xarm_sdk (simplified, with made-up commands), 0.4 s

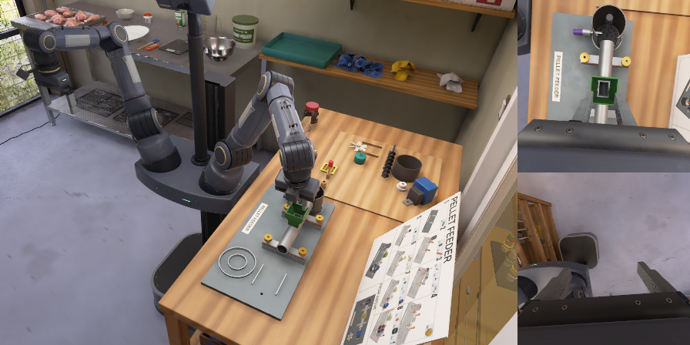R 298 -341 249, 0 0 -100, 0 -100 0, 110. L 272 527 167, -31 0 -95, 0 100 0, 34. Base. Camera 1055 741 910, -72 -31 -62, -44 90 5
right.set_servo_cartesian([297.9, -340.8, 248.9, 180.0, 0.1, 0.0])
right.set_gripper_position(850)
left.set_servo_cartesian([271.9, 527.5, 166.8, 179.9, -18.0, -179.8])
left.set_gripper_position(266)
base.move(0.0, 0.0, 0.0)

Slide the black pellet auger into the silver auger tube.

right.set_servo_cartesian([298.3, -341.0, 248.7, 180.0, 0.0, 0.0])
left.set_servo_cartesian([272.4, 527.4, 166.6, 179.9, -18.0, -179.8])
base.move(-2.0, 0.0, 2.4)
